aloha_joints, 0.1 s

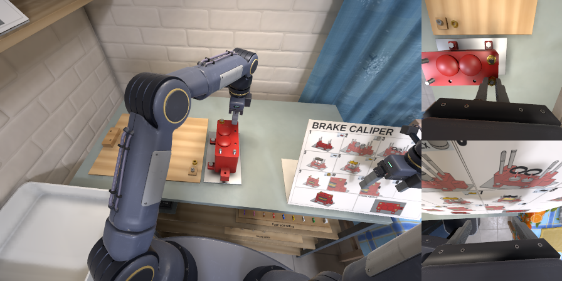R joints -32 18 -69 97 1 65 -42, 383 -420 967, 0 1 -100, 12 -99 -1, 92. L joints -28 50 -8 58 -12 80 117, 570 28 967, 0 0 -100, 100 3 0, 16. Torso joints 453. Base. Head 12 50. Camera 48 14 1462, 62 13 -77, 20 -98 0
[-0.484, 0.881, -0.139, 1.014, -0.217, 1.392, 2.039, 0.14, -0.558, 0.316, -1.212, 1.694, 0.017, 1.130, -0.738, 0.84, 0.453, 0.000, 0.000, 0.000, 0.203, 0.878]

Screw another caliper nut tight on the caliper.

[-0.422, 0.880, -0.008, 1.012, -0.317, 1.407, 1.560, 0.00, -0.558, 0.316, -1.212, 1.693, 0.018, 1.131, -0.738, 0.84, 0.453, 0.000, 0.000, 0.000, 0.203, 0.878]
